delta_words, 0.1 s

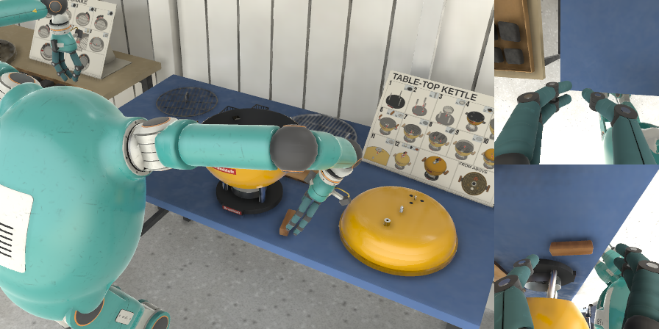R 137 922 1102, -43 89 14, -32 -1 -95, 115, tips 0 -67 145, 12 65 147, -12 66 147. L -566 736 1561, 1 100 0, 87 -1 -49, 14, tips 0 16 145, 12 -15 146, -12 -15 146. Base. Camera 987, 0 57 82, 100 1 0

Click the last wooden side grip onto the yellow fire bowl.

R left 9 down 6 away 12 tipaway 0 open 1t500500500i500501500m500500500 L right 0 open 1t500500500i500500500m500500500 B500500500
